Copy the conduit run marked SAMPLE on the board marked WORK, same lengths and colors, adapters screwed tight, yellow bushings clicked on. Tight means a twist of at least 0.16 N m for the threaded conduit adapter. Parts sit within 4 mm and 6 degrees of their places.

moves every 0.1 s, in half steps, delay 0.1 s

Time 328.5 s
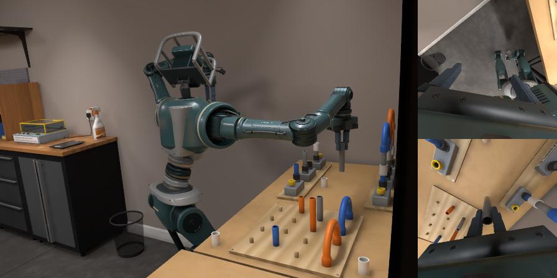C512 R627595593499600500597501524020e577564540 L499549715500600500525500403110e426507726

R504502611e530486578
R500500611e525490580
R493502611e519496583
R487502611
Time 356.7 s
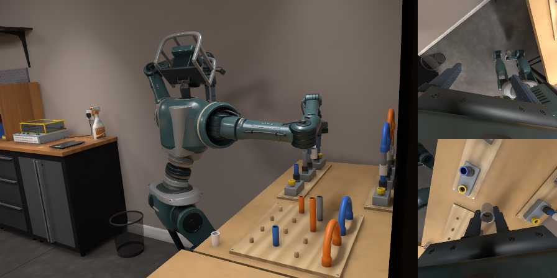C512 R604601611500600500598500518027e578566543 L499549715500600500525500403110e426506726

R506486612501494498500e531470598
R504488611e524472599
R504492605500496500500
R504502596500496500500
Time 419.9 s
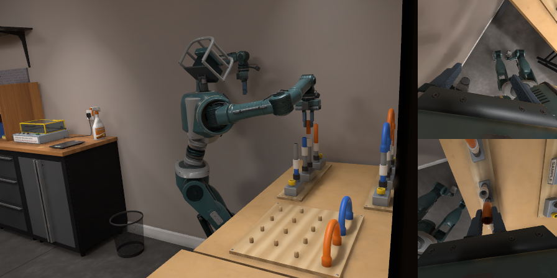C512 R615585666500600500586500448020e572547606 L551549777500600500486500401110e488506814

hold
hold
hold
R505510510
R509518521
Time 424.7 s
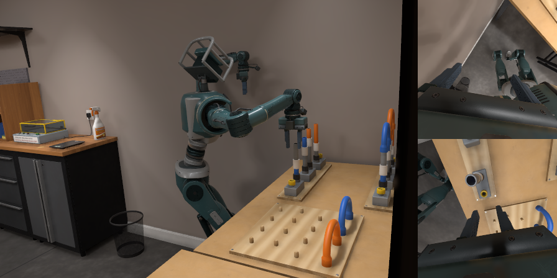C512 R583597610500600500586500448038e525559569 L551549777500600500486500401110e488506814

R451546412
R455550422e418512496 Le500500500
R463550434
R474542456
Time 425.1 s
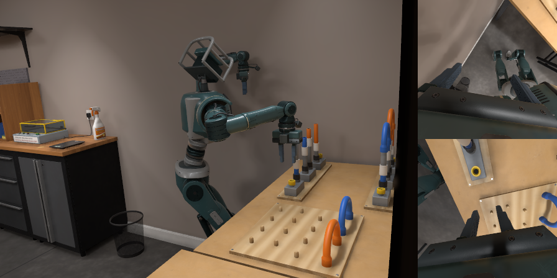C512 R574607593500600500586500448038e505561567 L551549777500600500486500401110e488506814

R486532475
R495520490
hold
R500502500
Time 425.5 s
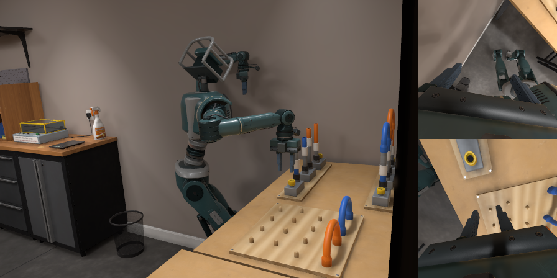C512 R571613588500600500586500448038e498561567 L551549777500600500486500401110e488506814

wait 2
B499499501
B497495507
B493489517
B488482527
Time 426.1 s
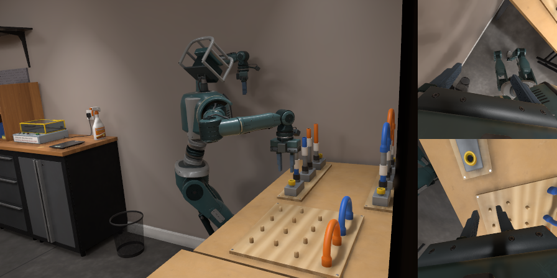C512 R571613588500600500586500449038e499561567 L550549777500600500486500401110e486506813

B484475535
B482470542
B480467548
B479465551
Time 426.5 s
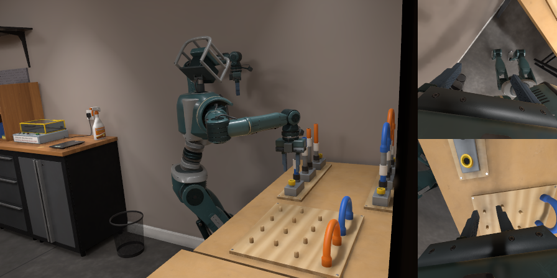C512 R577613586500600500590500457038e507561558 L538549772500600500496500400110e471506802

B478463552
B478464551
B479466549
B482470544
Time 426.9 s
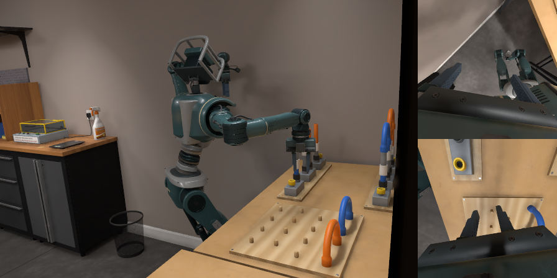C512 R587613585500600500596500471038e522561547 L520549762500600500511500401110e449506783

B485474537
B488480529
B491487520
B495494510
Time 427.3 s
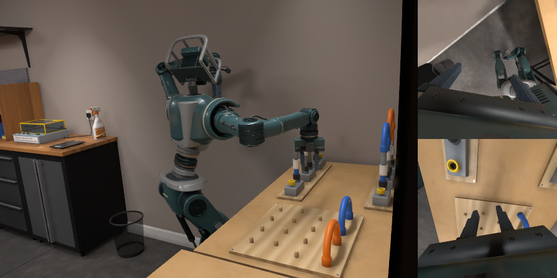C512 R594613585500600500598500482038e534561540 L508549754500600500522500402110e435506766

hold
hold
hold
hold
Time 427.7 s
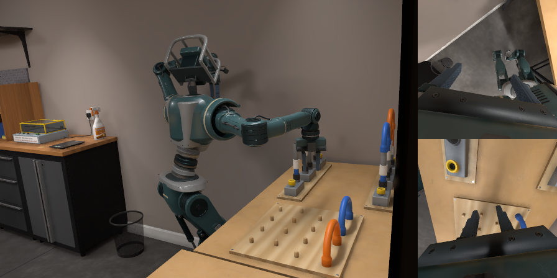C512 R595613585500600500599500484038e535561539 L506549753500600500524500403110e433506763

R498500473500504500500
R493498446500510500500
R491498419500512500500
R490498404500510500500
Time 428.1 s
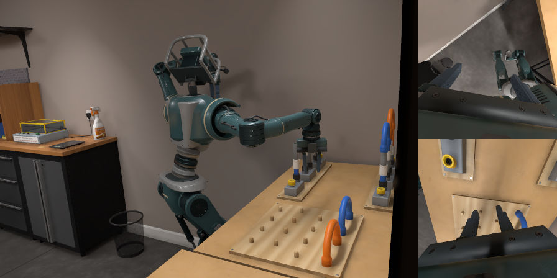C512 R594613580500600500598500481038e532561538 L506549753500600500524500403110e433506763

R489498395500510500500e449504493
R489496395499512502500e451508494
R489496397499512502500e463506496
R489498397498512499500e468502498
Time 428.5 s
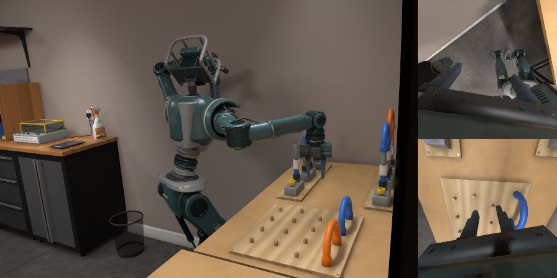C512 R592612559500600501596500473038e521562536 L506549752500600500524500403110e433506763

R489498397498510499500
R487498394498510499500
R487498394498512499500
R489496397500512500500e496500500
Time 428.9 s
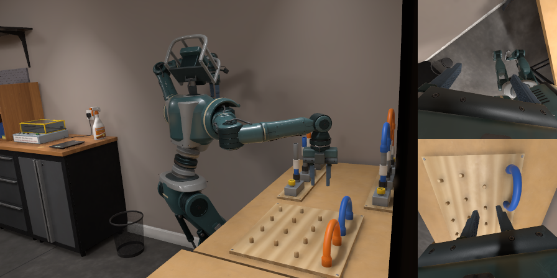C512 R590612537500600500594500465038e515562535 L506549752500600500524500403110e433506763

R489496397499510502500e506502500
R489498397497510501500e515498499
R490498398498512499500e519498501
R490500398498512499500e530496501
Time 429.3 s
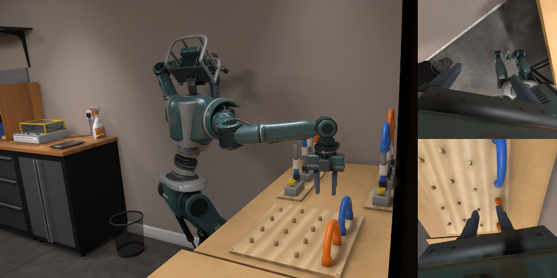C512 R588611515500600501591501458038e516561535 L506549752500600500524500403110e433506763

R491508406498510499500e538500502
R494514421498510499500
R497518447498510499500
R498518473497508501500
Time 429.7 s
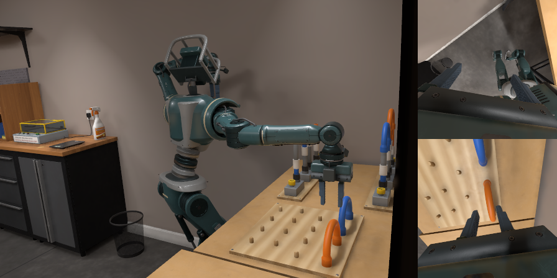C512 R586613495500600501587500451038e523561536 L506549752500600500524500403110e433506763

R500514489
hold
R502502501
hold
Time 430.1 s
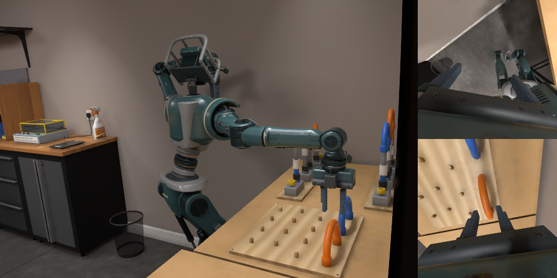C512 R586615492500600500585500448038e525561536 L506549752500600500524500403110e433506763

hold
R497520501
R494542500
R496552500503498499500
